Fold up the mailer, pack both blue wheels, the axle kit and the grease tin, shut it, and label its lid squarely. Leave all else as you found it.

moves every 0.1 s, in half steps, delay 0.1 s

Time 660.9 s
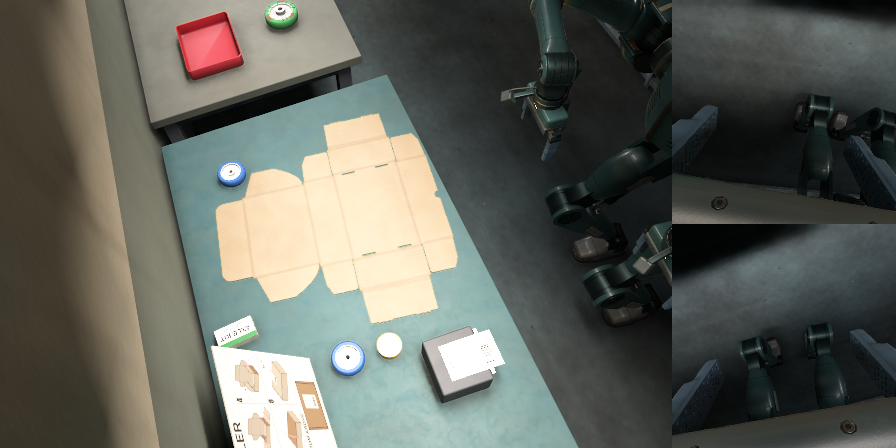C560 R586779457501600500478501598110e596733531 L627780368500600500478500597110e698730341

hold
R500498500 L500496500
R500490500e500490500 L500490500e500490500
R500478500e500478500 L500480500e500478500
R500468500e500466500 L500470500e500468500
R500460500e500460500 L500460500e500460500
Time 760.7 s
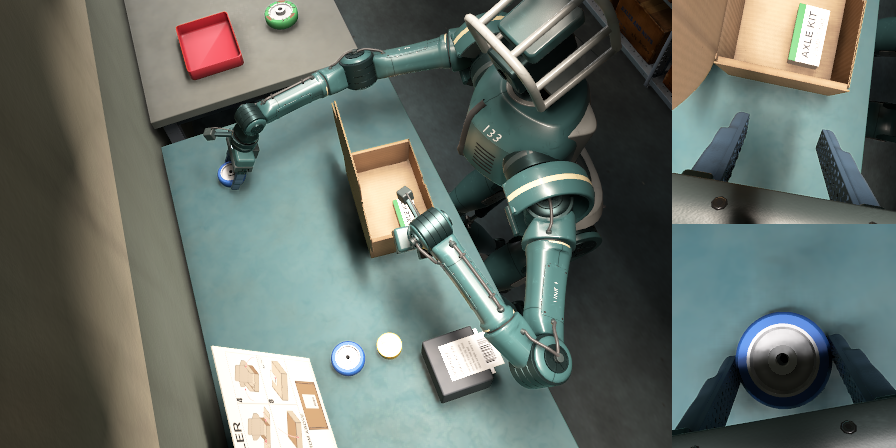C560 R397819471457589488472500596076e486775514 L514785397491592538598500522059e564764324

R524444537501498498500e502484561
R542456573502496494500e511494597
R559460594501494492500e521498616
R571456597501494492500e534496621
R580454592503494493500
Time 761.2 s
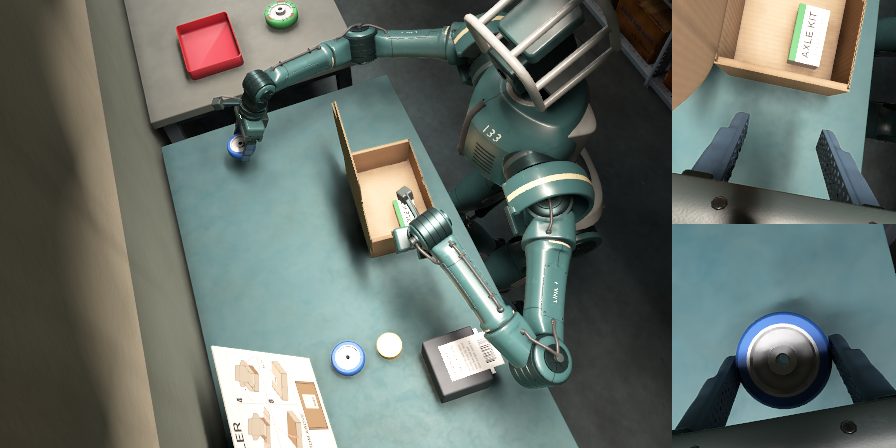C560 R407807487460591487469500595076e489773533 L514785397491592538598500522059e564764324

R587450586503492493500
R597448577503492493500
R602450564502492494500
R609452550502492494500
R616452539502492494500
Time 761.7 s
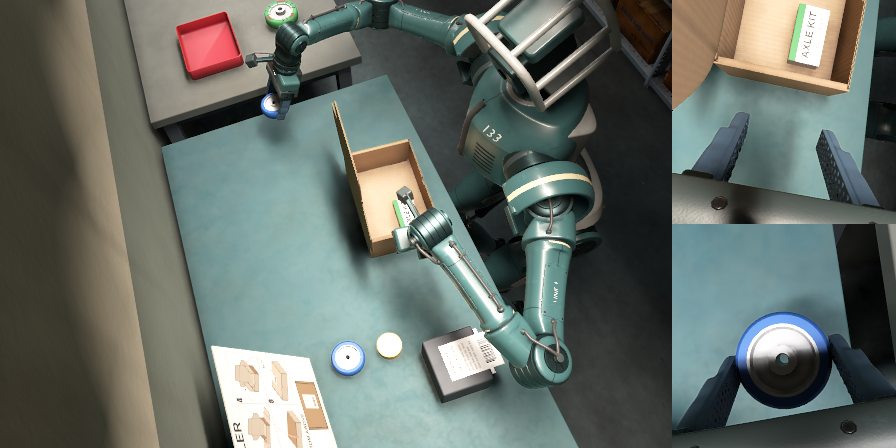C560 R436792508465593486461499592076e505770564 L514785397491592538598500522059e564764324

R620454522502492494500e553476557
R621458503500492494500
R622464479500490494500
R618470458501490496500
R609480437501492498500
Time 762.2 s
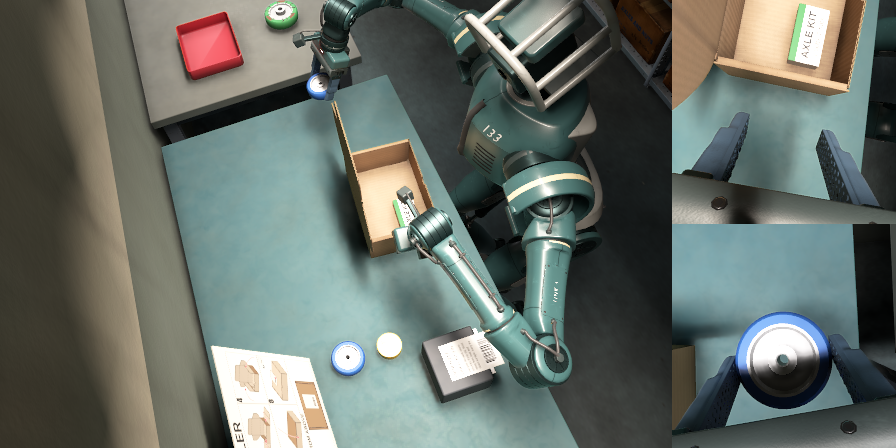C560 R468782506469594485454499589076e514765573 L514784397491592538598500522059e564764324

R599490419499492497500e466482472
R583498404498492499500e447470453
R570506392498492499500e440460435
R559514383498492499500e431462415
R548518379497492501500e427476390
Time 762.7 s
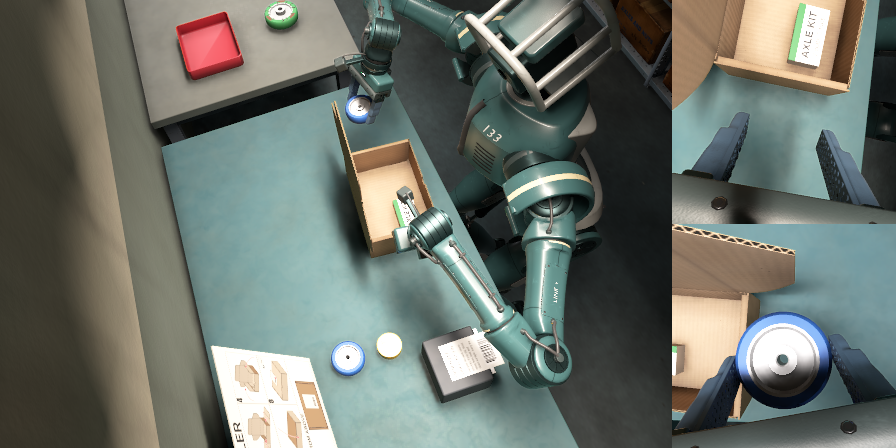C560 R488782483471594483449499586076e504759564 L514785397491592538598500522059e564764324

R538522377497494501500e433490377
R530526374497494501500e444494368
R521528371497494501500e457498369
R516530373497496501500e471500377
R512532382497496501500e484506388 Le504498501
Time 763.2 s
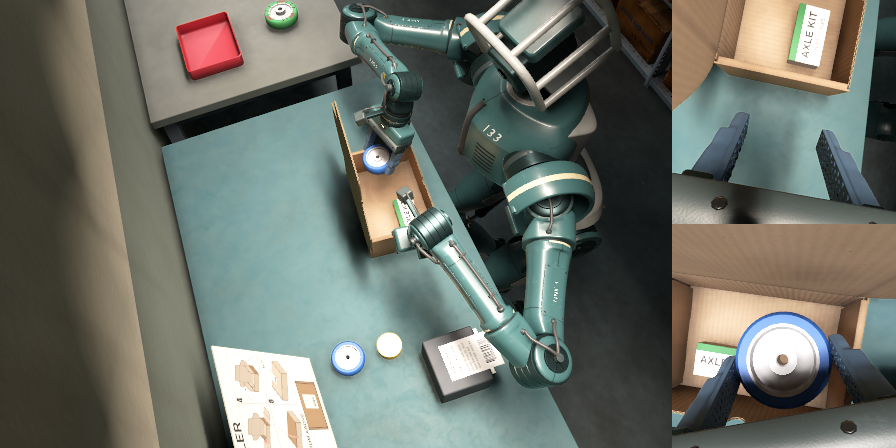C560 R496789449471594481444499583076e487756531 L514784397491592538598500522059e564763324

R506528397497496501500
R504520424
R502512451497498501500
R501506477
hold
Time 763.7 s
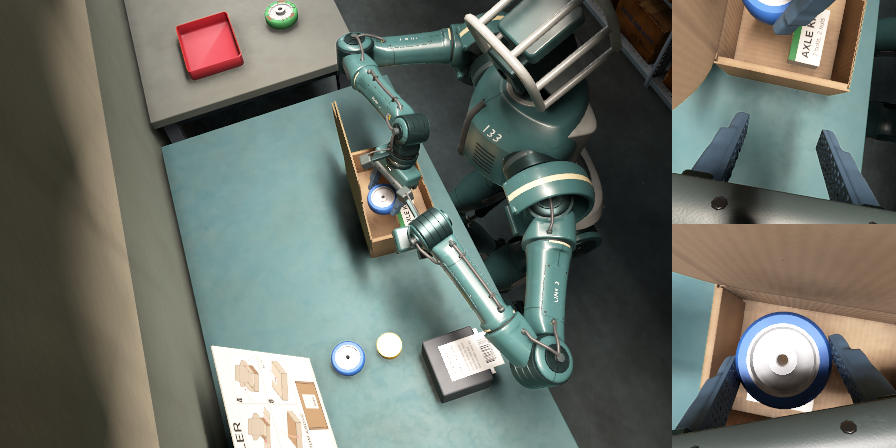C560 R498795428471593480442500582076e485757507 L514785397491592538598500522059e564763324

hold
hold
R494530498
R491562496
R488580497
R488582497
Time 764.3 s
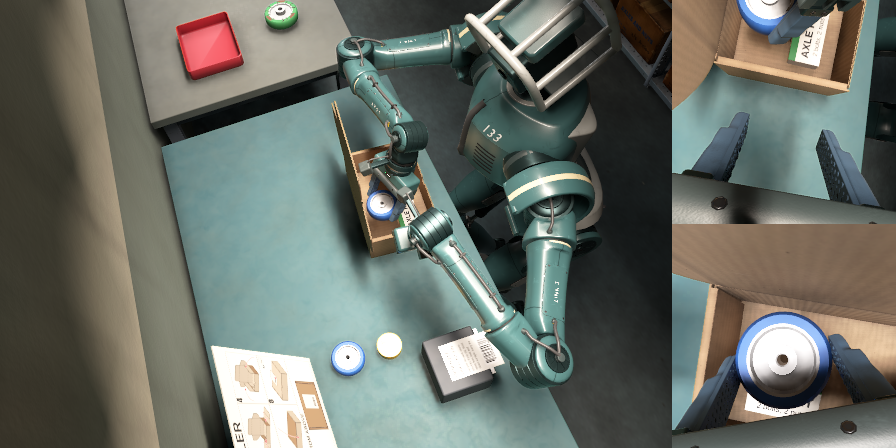C560 R497801428471593480442500582076e485761508 L514785397491592538598500522059e564763324

R490570498
R493556497
R496538499
R496522499500500500510
R498510499
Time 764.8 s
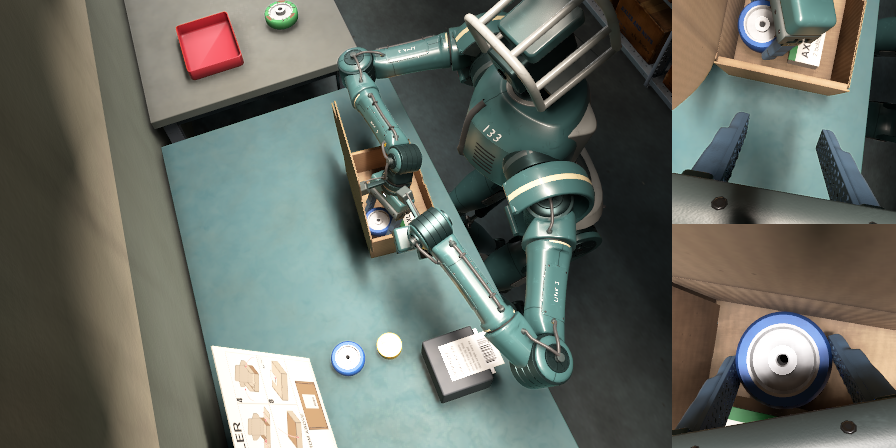C560 R494819427471593480442500582076e486771509 L514784397491592538598500522059e564763324

R500502500
hold
hold
hold
R504476501 L494506487504494500528
R506448502e496466499 L491510475506488500500
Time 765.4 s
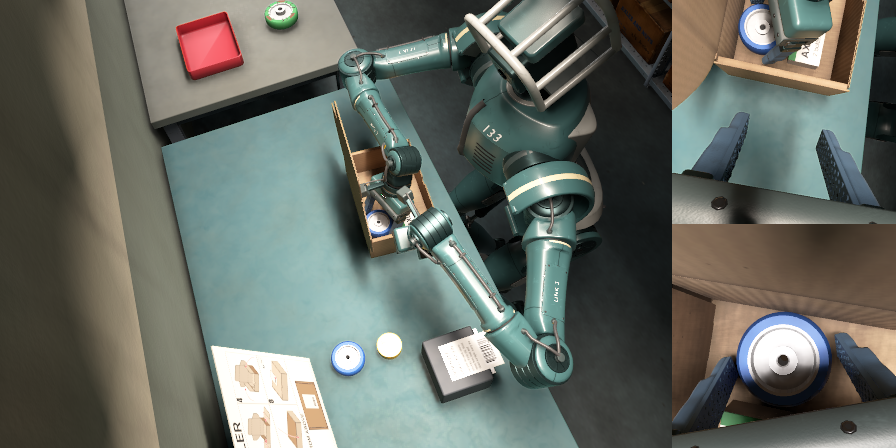C560 R494820427471593480442500582086e486771509 L514785397491592538598500522060e566763323

R510424502e496454499 L491510475507490503500
R512410507500498500500e497450497 L492506482506492502500e529498497
R513410522503492499500e497452514 L493506486504492501500
R508422544503484497500e500462539 L491506486504494501500e516504498
R501442569503474497500 L491502486506494502500
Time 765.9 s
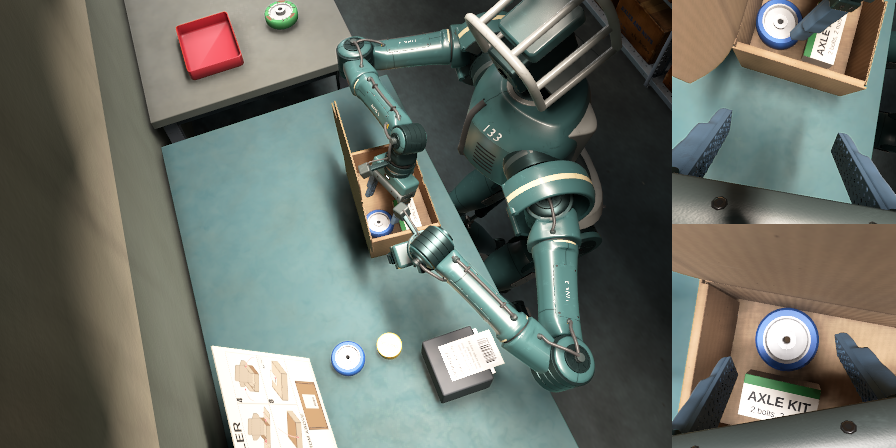C560 R497800429472594479440500580086e485761510 L512787391487590542595500530087e573762322

R497466595506464496500 L493504486506492502500
R492480613509458495500 L491502490504494501500
R492490619509454495500 L492504493504496501500
R489490625509452495500 L494502493502496501500
R486490623508454497500 L497500497502498501500
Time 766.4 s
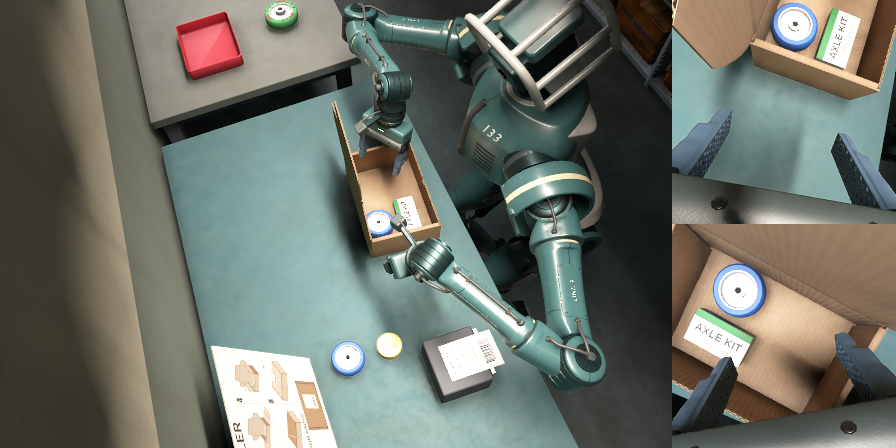C560 R496790458484596475414499552086e492760546 L509788388483588545593500536087e578762322

R478490622508456497500
R472490620506458496500
R467490610504462495500
R468492593503470497500
R474494565503478499500
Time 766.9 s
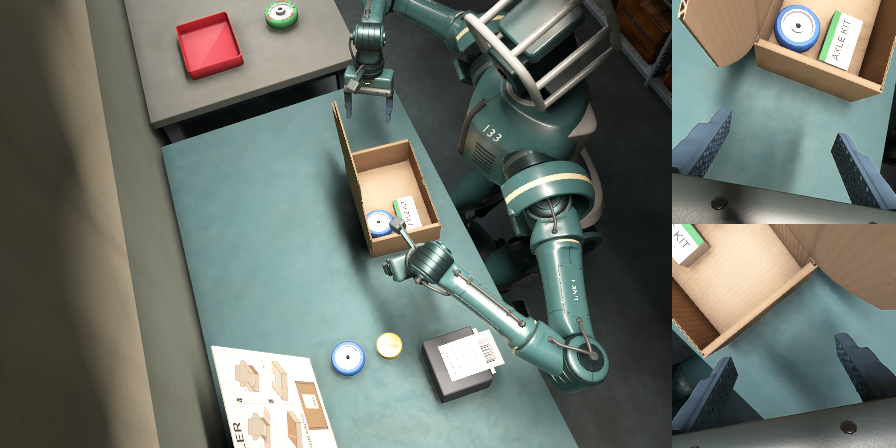C560 R490787487495597475402500518086e508763568 L509788387482587546593500536087e578762322

R482496540503486499500
R490498520
hold
hold
hold
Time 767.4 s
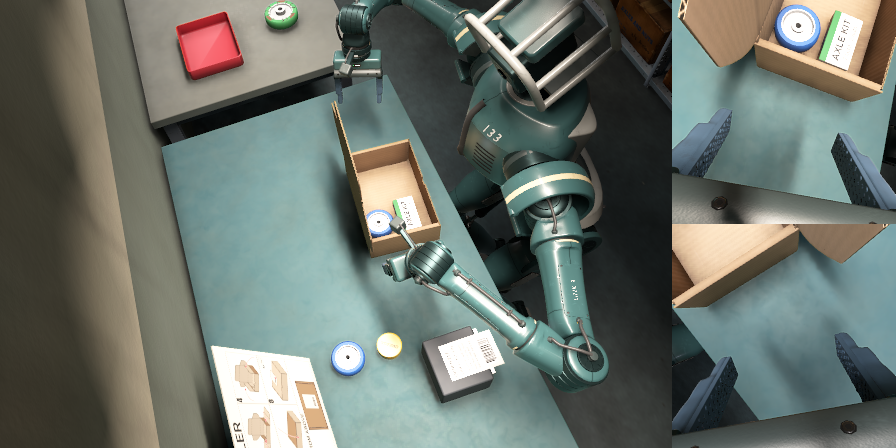C560 R486785497499597475400500507086e514763573 L509788387482587546593500536087e578762322

hold
hold
R501502498
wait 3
B496502500
B485507500
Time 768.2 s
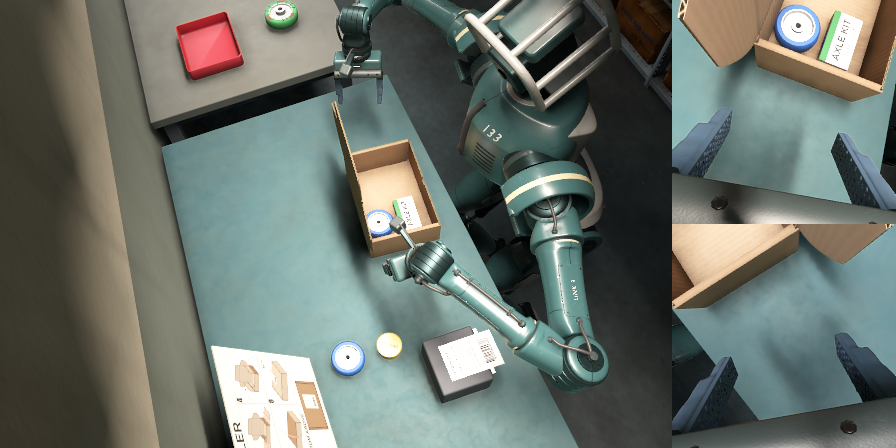C560 R486786497498597476400500507086e514764573 L509788387482587546593500536087e578762322

L503500499 B472513500
B465516500
L503500499500498500500 B470514499
B484508499
hold
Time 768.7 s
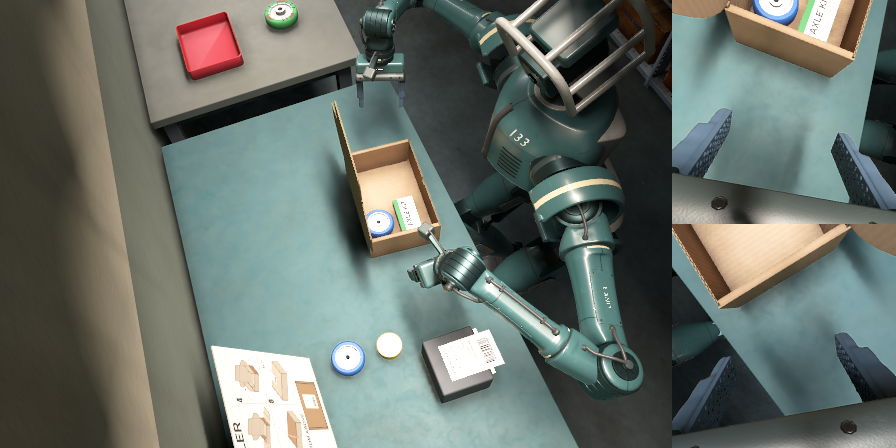C560 R502785492498597476400500507086e530764569 L524788383482587545593500537087e594762317

R496502500
L500500500
hold
hold
hold
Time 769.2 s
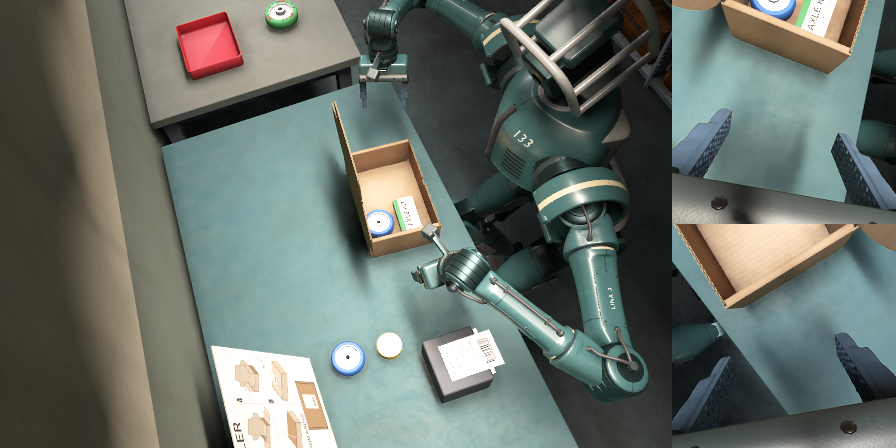C560 R501786492498597476400500507086e529764569 L524788383482587545593500537087e593762318

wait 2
R500502500e503494503 L500502500e504490500
Re505488504 Le506484500
Re507486505 Le506480500
Re507486505 Le506478500
Re507482505 Le508474501
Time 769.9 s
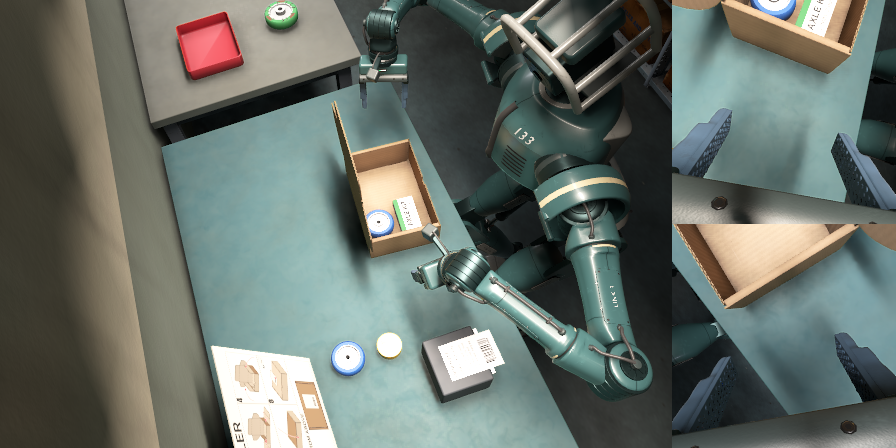C560 R501786492498597476400500507086e530761570 L524788383482587545593500537087e595758317

Re509480506 Le508472501
Re509478506 Le508468501
Re510476506 Le506464500
Re510474506 Le506464500
R502500501e510472506 Le506462500
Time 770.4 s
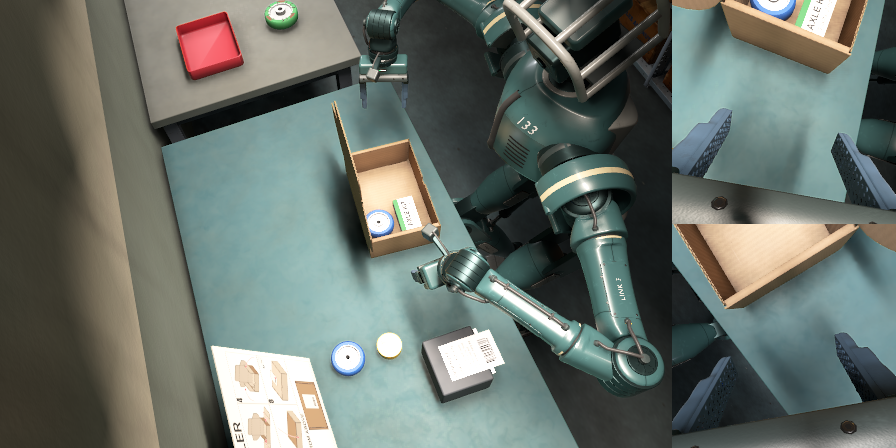C560 R501786492498597476400500507086e532756571 L524788383482587545593500537087e596751318

Re509470506 Le504460500
Re509470506 Le502460501
Re507472503 Le502464501
Re507472503 Le500464500
R501500498e507470503 L500500500e500464500
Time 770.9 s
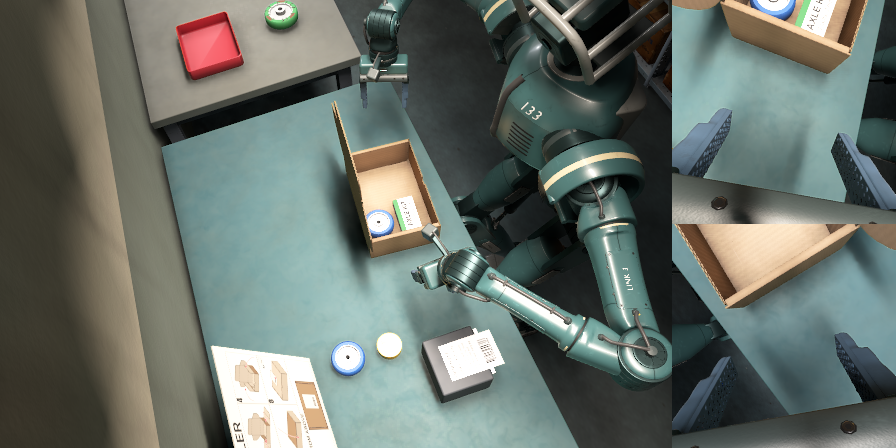C560 R501786492498597476400500508086e534748572 L524788383482587545593500537087e597740318

Re507468503 Le498464499
Re507468503 Le496464500
R500500500e506468502 L499498502e496462500
R502500501e506468502 Le496462500
Re506470502 Le496466500
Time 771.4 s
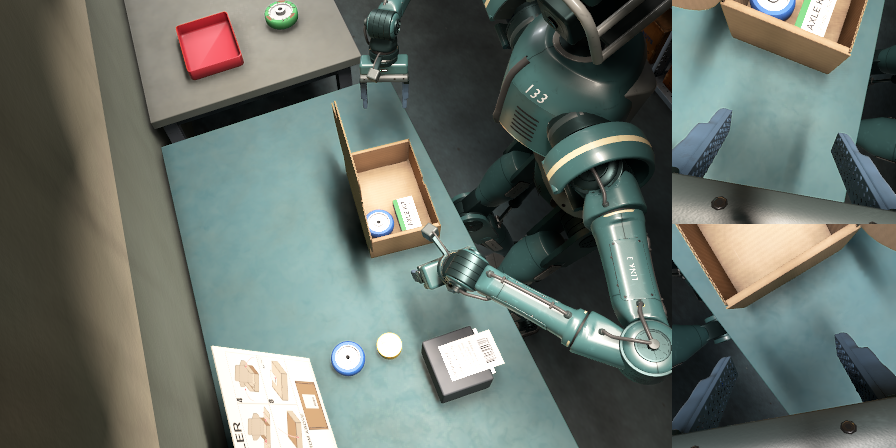C560 R501786492498597476400500508086e536739572 L524788383482587545593500537087e596730318

Re504472501 Le496470500
R500500500500498500500e503476499 Le496476500
Re503480499 L500498500e497480501
R500498500 Le498482499
Re502486501 Le496484500
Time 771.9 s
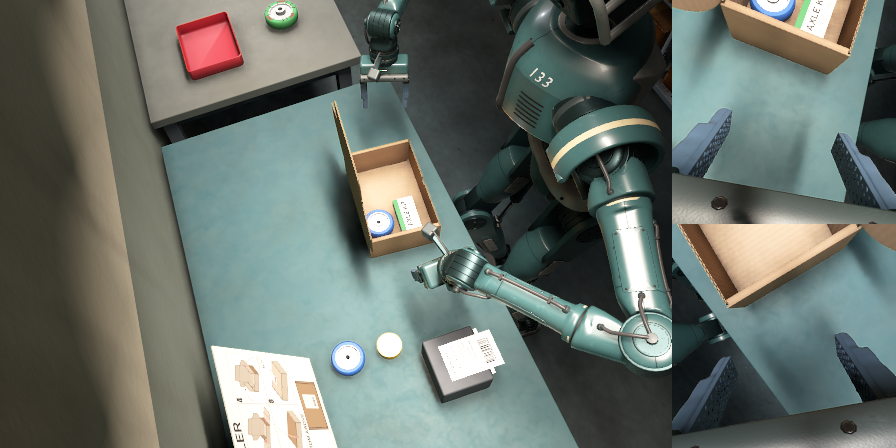C560 R501786492498597476400500507086e537732572 L524788383482588545593500537087e595722318

L498498499
Re500488500 L500498500e498490499
Le500494500
hold
hold
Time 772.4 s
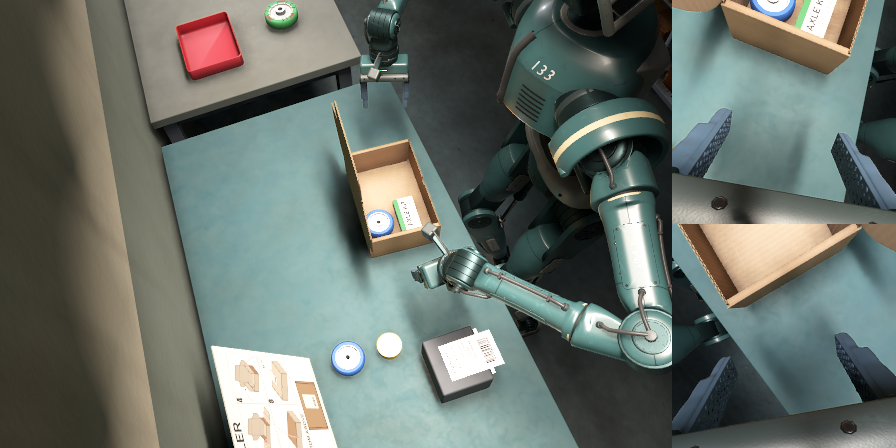C560 R501786492498597476400500507086e537729572 L524788383482588545593500537087e594720318

hold
L482512480498474495490
L465526458495448490500
L459534445494434487500
L457536440493428486500
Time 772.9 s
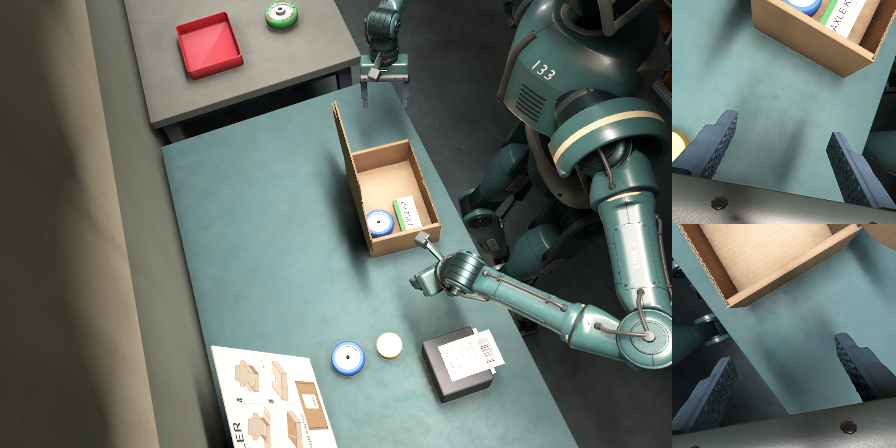C560 R501786492498597476400500507086e537729572 L519792377476590538581497559077e593722318

L455536439491428484500
L453536439491426484500
L454536437491424486500e460524508
L459536441491428486500e458522509
L464532445493432486500
